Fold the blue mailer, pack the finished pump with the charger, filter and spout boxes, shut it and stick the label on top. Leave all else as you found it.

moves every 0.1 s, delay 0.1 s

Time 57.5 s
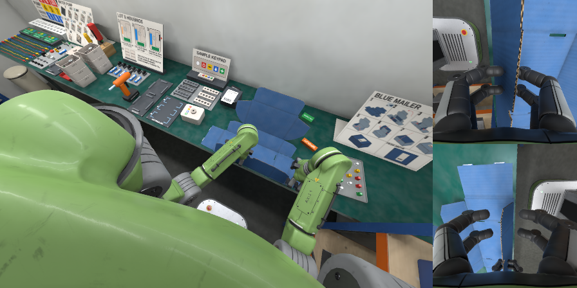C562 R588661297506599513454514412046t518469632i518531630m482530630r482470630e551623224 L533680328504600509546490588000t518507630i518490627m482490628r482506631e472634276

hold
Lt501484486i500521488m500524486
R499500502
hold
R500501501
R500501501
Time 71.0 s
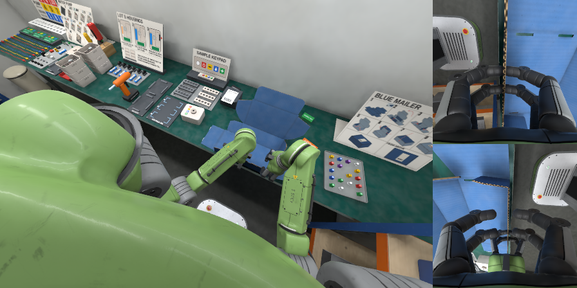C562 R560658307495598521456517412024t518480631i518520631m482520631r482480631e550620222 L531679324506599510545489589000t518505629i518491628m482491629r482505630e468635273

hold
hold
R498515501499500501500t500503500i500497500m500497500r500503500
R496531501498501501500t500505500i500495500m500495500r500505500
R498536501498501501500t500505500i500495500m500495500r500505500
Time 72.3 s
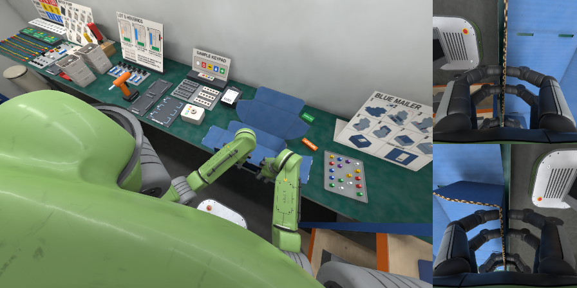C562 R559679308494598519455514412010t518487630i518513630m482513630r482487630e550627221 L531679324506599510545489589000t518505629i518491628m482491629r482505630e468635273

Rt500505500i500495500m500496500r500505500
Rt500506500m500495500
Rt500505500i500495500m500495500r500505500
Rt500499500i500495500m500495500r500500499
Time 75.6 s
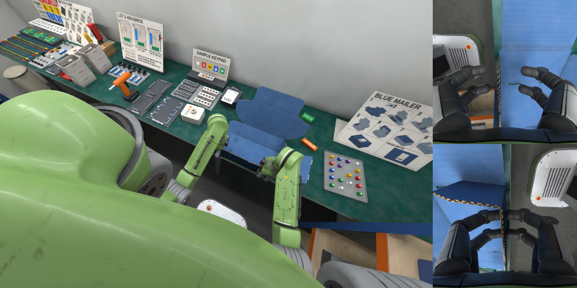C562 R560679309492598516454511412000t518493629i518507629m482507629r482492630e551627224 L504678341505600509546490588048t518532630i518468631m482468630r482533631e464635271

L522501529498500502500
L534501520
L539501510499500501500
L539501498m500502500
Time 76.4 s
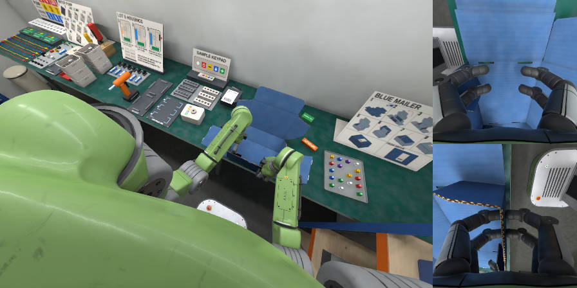C562 R559679309492598516454511412000t519493629i518507629m482507629r482492629e550627223 L529679347502600505547495588048t518532630i518468631m482469630r482533631e478632287

hold
hold
hold
hold
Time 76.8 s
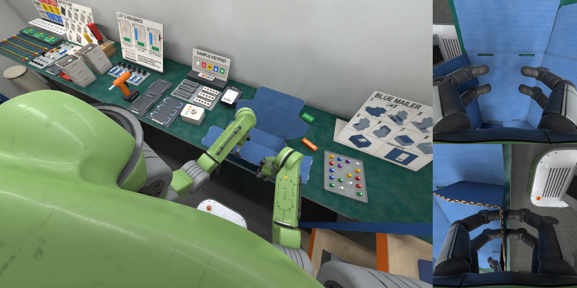C562 R559679309492598516454511412000t519493629i518507629m482507629r482492629e550627223 L531679346502600505546495589048t518532630i518468631m482469630r482533631e479631287

Lm500499501
L500501502
L501501503
Lm500499500
hold
L500500500
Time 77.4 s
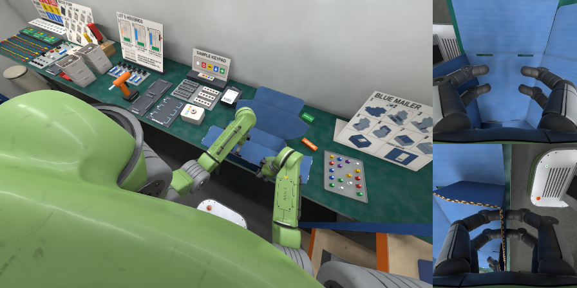C562 R559679309492598516454511412000t519493629i518507629m482507629r482492629e550627223 L531679346502600505546495589048t518532630i518468631m482468631r482533631e480631288

L498500502
L487500510499500497500
L475499519498500495500
L466500527497501494500m500499499
L462501533496501493500
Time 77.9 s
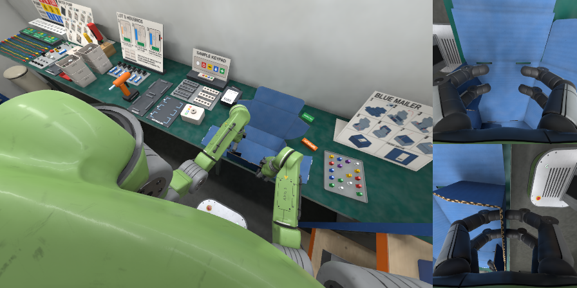C562 R559679309492598516454511412000t519493629i518507629m482507629r482492629e550627224 L525678350506600503546494589048t518532630i518468631m482468631r482533631e477632288

L462505537496500493500m500500499
L466509539497500494500m500501500
L477510543498500495500
L491509547498500496500
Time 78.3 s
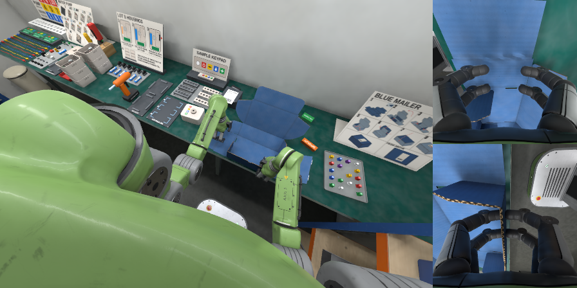C562 R559679309492598516454511412000t519493629i518507629m482507629r482492629e551627223 L510680365516599497546495589048t518532630i518468631m482467630r482533631e473631296

L508506546499500497500
L521503540500500498500
L529501519
L531499497501498500500
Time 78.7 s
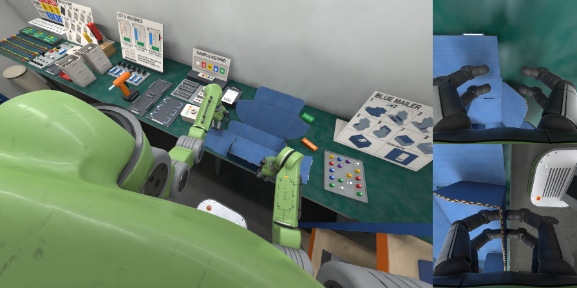C562 R560679308492598516454511412000t519493629i518507629m482507629r482492629e551627223 L511683384522597494546495589048t518532630i518468631m482468630r482533631e476624314

L524495484499487502500
L515490481498475505500
L509489480497469506500e503508482
L507491481496467505500e502506484
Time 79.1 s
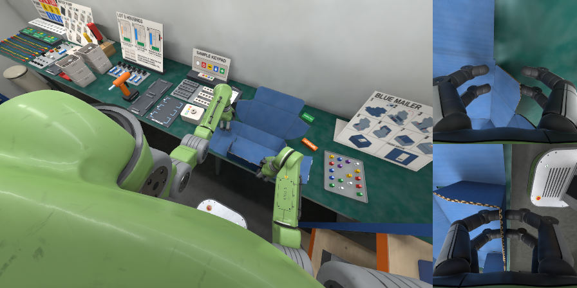C562 R559679308492598516454511412000t519493629i518507629m482507629r482492629e550627223 L521681380519598496528498596048t518532630i518468631m482468630r482533631e480624311

L507495482496467505500
L509497483496467505500r500499499
L511499482496466505500
L513501481496466504500r500498499
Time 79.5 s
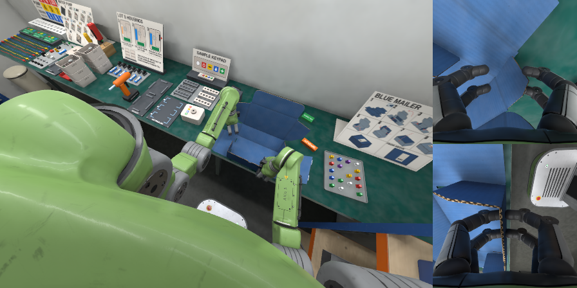C562 R560679308492598516454511412000t519493629i518507629m482507629r482492629e551627223 L523678373512599500477503597051t518535630i518468631m482468630r482533631e481626305

R500509500499499500500 L514503481497467503500t501494500
L514504481497467503500t501492500
L515505480496467503500t500490500
L513505480497469504500t500489500r500497500
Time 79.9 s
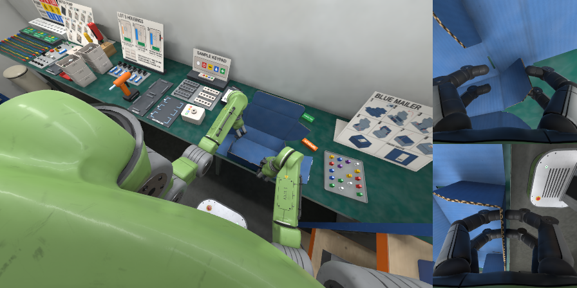C562 R560679309492598516454511412000t519493629i518507629m482507629r482492629e551627224 L527677366505600502431502573054t519538630i518468631m482468630r482533631e483625300

L507503481498480503500t500490500
L498499484499491502500t500498500r500498500
L497498490499497500500t499503500
L498499496499499500500t499504500
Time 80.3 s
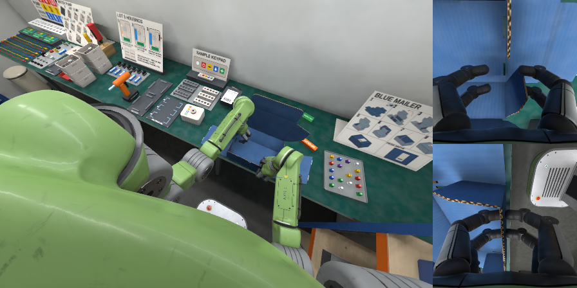C562 R559679309492598516454510412000t519493629i518507629m482507629r482492629e550627224 L528677357500600501412499547044t519528630i518468631m482468630r482532631e483624295

hold
Lt500502500
Lt500496500i500503500m500503500
Lt500490500i500509500m500508500r500499500
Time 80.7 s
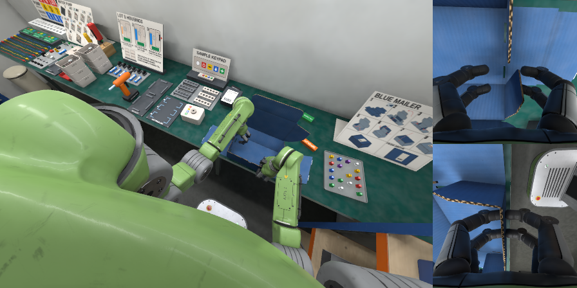C562 R559679309492598516454511412000t519493629i518507629m482507629r482492629e551627224 L528677356500600501411500546048t518531630i518468631m482468630r482531631e483624295

L500500500t500489500i500512500m500512500r500499500
L499499499t500490500i500512500m500512500r500499500
Lt500502500i500501499m500501499r500495499
L499500499t500499497i500507495m500506495r500486495
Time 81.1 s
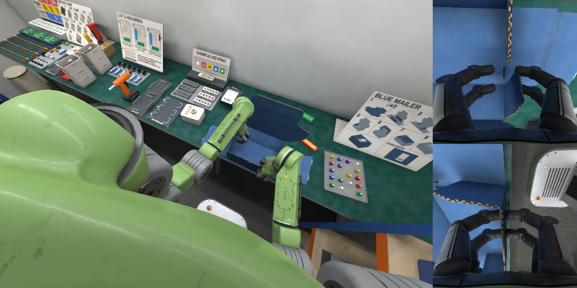C562 R559679309492598516454511412000t519493629i518507629m482507629r482492629e551627224 L528676356500600500411500546026t518520630i518478631m482479631r482532631e482624295

L499499499t500493494i500515489m500514490r500476489
L499499500500501500500t500487492i500521486m500521487r500474486
L499499500t500490495i500515492m500515492r500482491
Lt500488497i500513497m500513496r500486496
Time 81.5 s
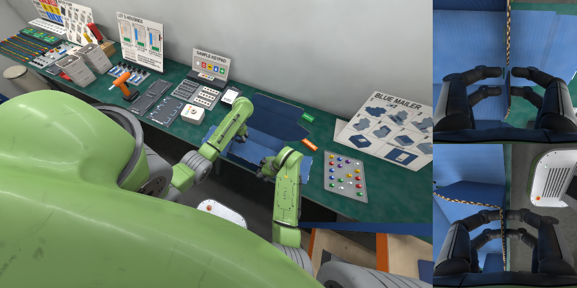C562 R559679309492598516454511412000t519493629i518507629m482507629r482492629e551627224 L527676355500600500411500546006t518514625i518492621m482491622r482512622e482624294

Lt500492500i500506502m500510498r500489498
Lt500495501i500502503m500507500r500493500
Lt500508505i500487508m500488508r500509508
Li500487507m500485509r500511508
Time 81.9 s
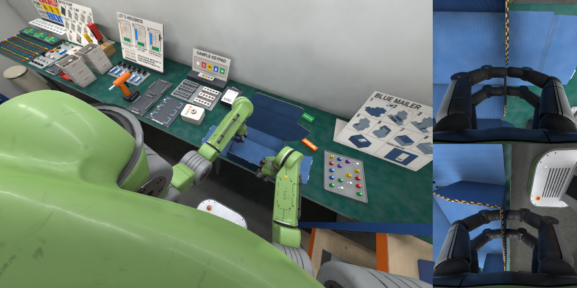C562 R560679309492598516454511412000t519493629i518507629m482507629r482492629e551627224 L527675355500600501412500547000t518509627i518496624m482493624r482509625e482624294

Lt501490506i500507501m500507501r500493502
Lt501491508i500507502m500507502r500493502
Lt500508508i500507502m500507502r500493502
Lt500516506i500501504m500507502r500493502
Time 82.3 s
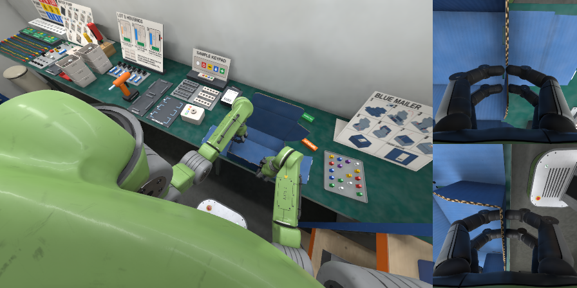C562 R559679309492598516454511412000t519493629i518507629m482507629r482492629e550627224 L527676355500600500412500547000t518506635i518494629m482492630r482510631e482624294

Li500499504m500507501r500493501
Li500498504m500507501r500493501
Li500497504m500508501r500492501
Li500496504m500508501r500492501
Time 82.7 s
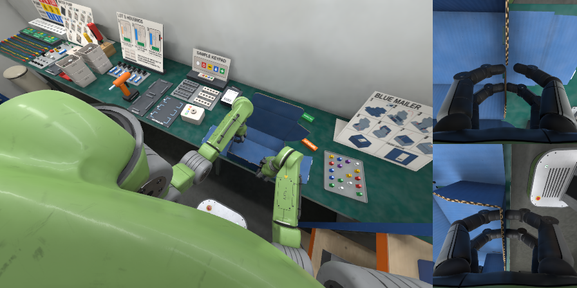C562 R559679309492598516454511412000t519493629i518507629m482507629r482492629e551627224 L527676355500600501412500547012t518522641i518493635m482494635r482509636e482624294

Li500496504m500508501r500492501
Li500496504m500508501r500492501
Li500496504m500509500r500491500
hold
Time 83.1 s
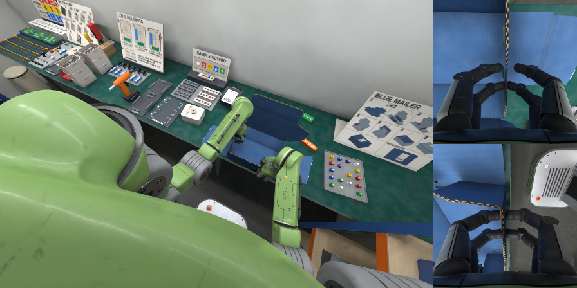C562 R560679309492598516454511412000t519493629i518507629m482507629r482492629e551627224 L527675355500600501412500547017t518522641i518489640m482495640r482509641e482624294

hold
L499507495496500502500
L497511491493500503500
L497513491492500504500
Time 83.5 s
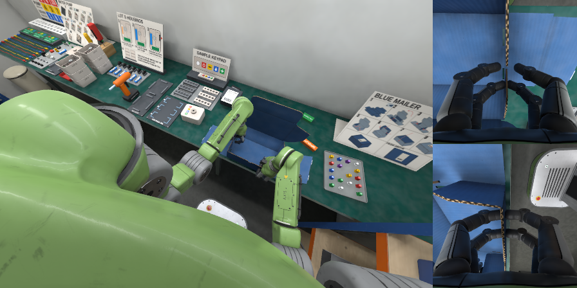C562 R560679309492598516454511412000t519493629i518507629m482507629r482492629e551627224 L527676354499600499412500547020t518522641i518486642m482496642r482510643e482624294

L497514492491500505500
L499509496494500504500
hold
hold
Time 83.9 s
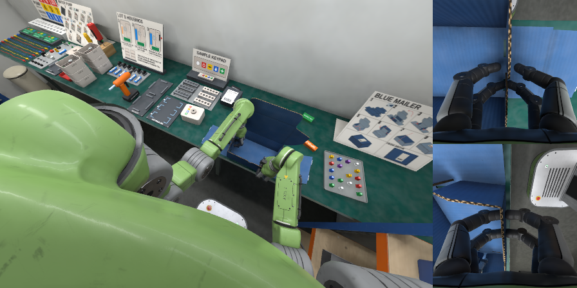C562 R559679309492598516454511412000t519493629i518507629m482507629r482492629e551627224 L526680351494599489411499547020t518522641i518486642m482496642r482510643e484622297

L499502499499500500500t500501506i500507501
Lt500491504i500514494
L499503500t500484499i500515493
Lt500479494i500515492
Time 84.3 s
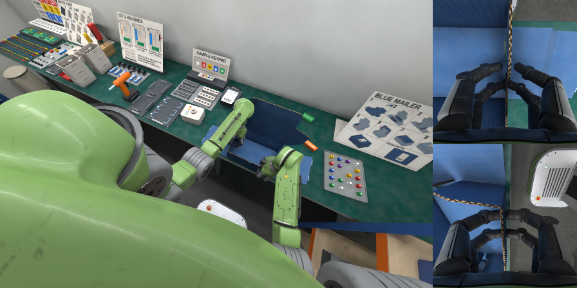C562 R559679309492598516454511412000t519493629i518507629m482507629r482492629e550627224 L526680351494599489411500546014t518521645i518491642m482496642r482510643e484622297

Lt500479492i500512494
Lt500479492i500513493
Lt500479491
Lt500478490i500515491
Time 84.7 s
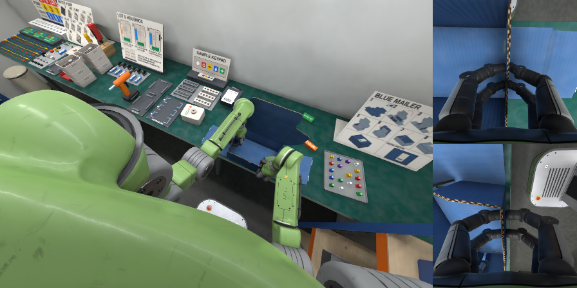C562 R559679309492598516454511412000t519493629i518507629m482507629r482492629e551627224 L526680351493599489411499546000t518509644i518496639m482496642r482510643e484622297

hold
hold
hold
R500507499t500512492i500481488m500482488r500520487
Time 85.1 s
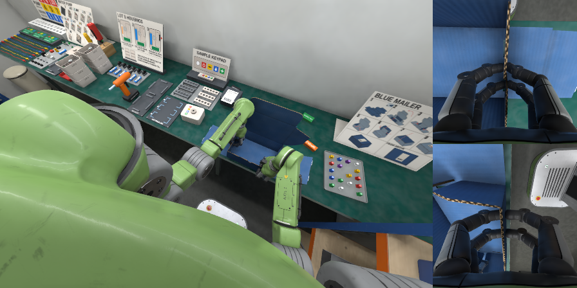C562 R559679309492598516454511412000t519493629i518507629m482507629r482492629e551627224 L526680351493599489411499547000t518506645i518493640m482496642r482510643e484622297

R500505499t500504497i500493496m500493496r500508496
R500503499t500499500i500499500m500500501r500501500
R500499499i500501500m500501500r500499500
R500485499t500498500i500502500m500502500r500498500
R501469499500501500500t500498500i500503500m500503500r500498500
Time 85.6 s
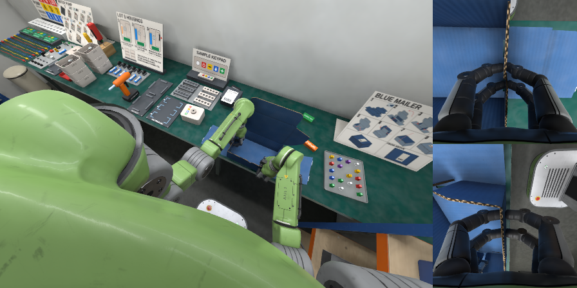C562 R559679308492599515455510412000t519491630i518507629m482507629r482491630e550627223 L525680350493599488412499547000t518505645i518493640m482496642r482510643e483622296

R506459499500508501500t500494500i500506500m500507500r500495499 L500502499
R513459499499516503500t500489501i500512501m500512501r500489500 L501502500
R520471498497525505500t500485501i500516501m500517501r500485500
R525483498496532506500t500483502i500518501m500518501r500483501
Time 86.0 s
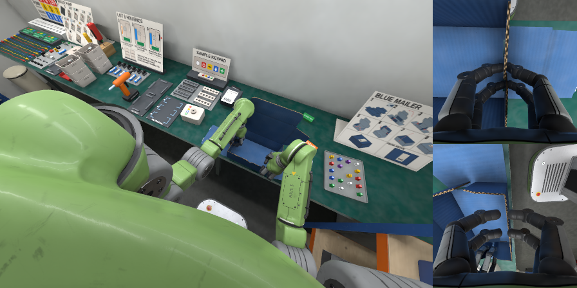C562 R562663308492598516444509418013t519485630i518513629m482513629r482486630e551622225 L526680351493599488412499547000t518506645i518493640m482496642r482510643e484622297

R528489498496535506500t500488500
R528491498497535506500
R527492498497534506500m500503500
R527492497497534506500r500498500
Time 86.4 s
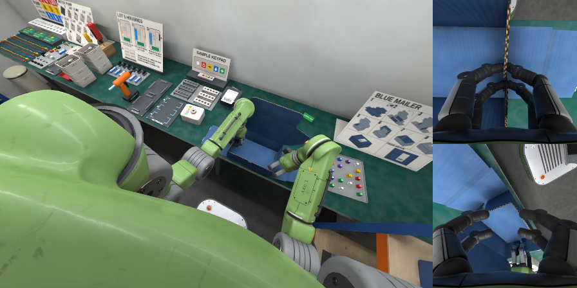C562 R574657307490598516410498455046t519468631i518530630m482531631r482470631e553621229 L526680351493599488412499547000t518506645i518493640m482496642r482510643e484622296

R527492497497534505500i500501500
R527492497496534505500
R530494497496534507500
R535499498496532507500
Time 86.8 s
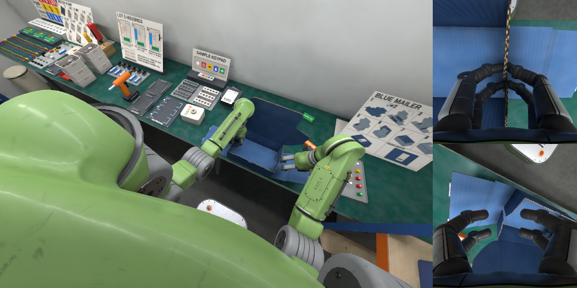C562 R586654306490598516401488507048t519468631i518532630m482532631r482468631e556621234 L526680351493599488412499547000t518506645i518493640m482496642r482510643e484622297

R540510499495524508500
R542520500495514508500 L500502500499501500500
R536522500496506507500
R526518500497502504500
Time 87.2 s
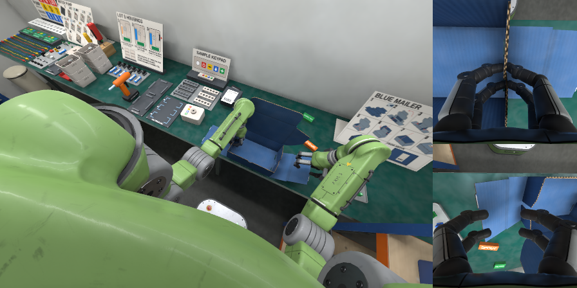C562 R603657305483598514412478543048t519468631i518532630m482532631r482468631e566620241 L526680351493599488412499547000t518506645i518493640m482496642r482510643e484622297

R513510500498500501500
R502502500500499500500
hold
hold
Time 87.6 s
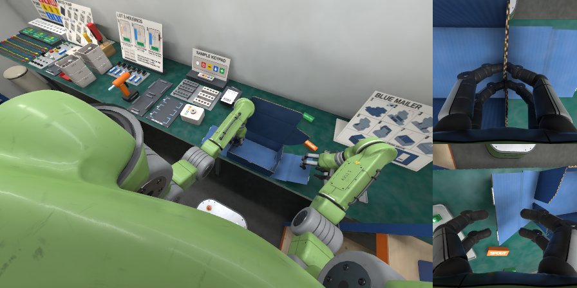C562 R609662305478597511414475546048t519468631i518532630m482532630r482468631e571620244 L525680350493599488412499547000t518505645i518493640m482496642r482510643e483622296

hold
R500500499
R502507499
R504520499501500502500
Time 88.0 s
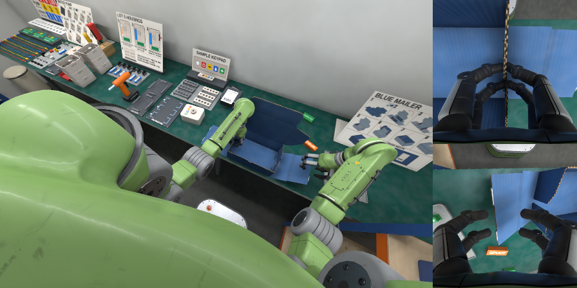C562 R609662305478597511414476545048t519468631i518532630m482532630r482468631e571620244 L525680351493599488412499547000t518505645i518493640m482496642r482510643e484622297

R502526501502500503500
R496525504502500503500
R486516508502499502500
R477503512501500501500
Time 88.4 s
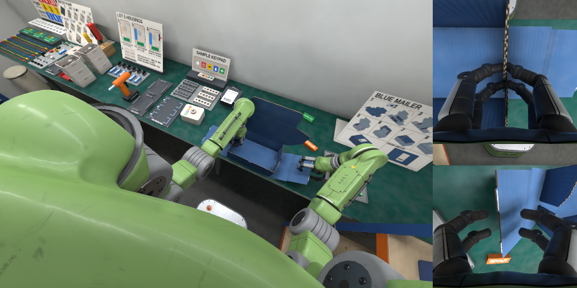C562 R609672306474596513415471544048t519468631i518532630m482532631r482468631e571625244 L525680351493599488412499547000t518505645i518493640m482496642r482510643e483622297

R473490514
R473481513500500499500
R475478512499500498500 L500503499
R474480513499500498500 L500504500497499501500
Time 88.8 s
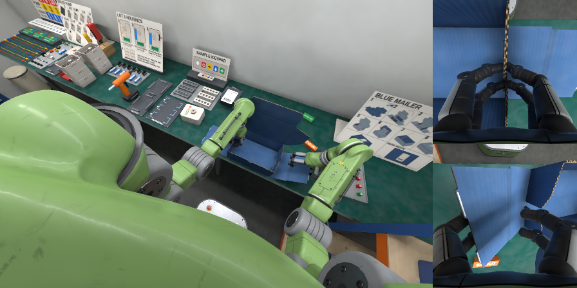C562 R599669312474596513415471544048t519468631i518532630m482532630r482468631e568625245 L525680350493599488412499547000t518505645i518493640m482496642r482510643e484622296

R473482514499500498500 L500505500496499502500
R472484515498500498500 L501505500495500502500
R471487515498500498500 L501506500495500502500
R470491515499499498500 L500506500496499502500
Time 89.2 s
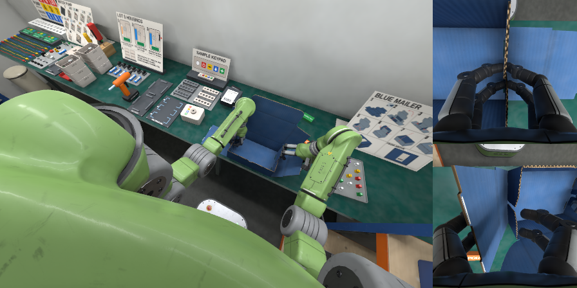C562 R588661318478597511414476545048t519468631i518532630m482532631r482468631e564623247 L526680351491598483412499547000t518505645i518493640m482496642r482510643e486620300

R469496516499499498500 L500504499497499501500
R468502516t500501500 L499503498498500500500
R470509514500500499500r500501500
R473515513
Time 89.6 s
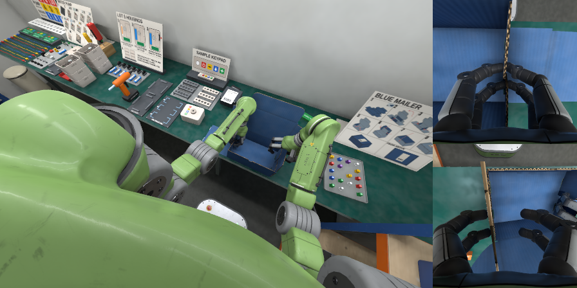C562 R574660325481598509413479545048t519468631i518532630m482532630r482467631e560623251 L526681351489597480411499546000t518505645i518493640m482496642r482510643e487619302

R476520511
R481522509
R492511503
R507491495
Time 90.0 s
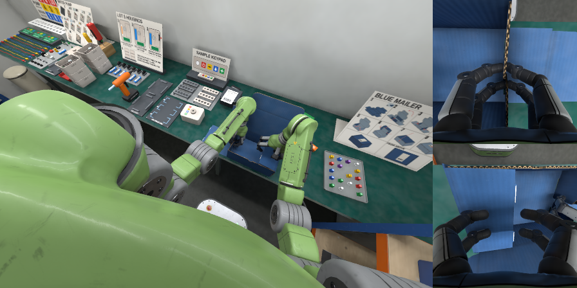C562 R564667330482598509413480545047t519468630i518532630m482532631r482468630e557627252 L526681351489597480412500547000t518505645i518493640m482496642r482510643e487619302

R519475489
R525466486
R528465483500500500500r500499501
R530468480500500499500
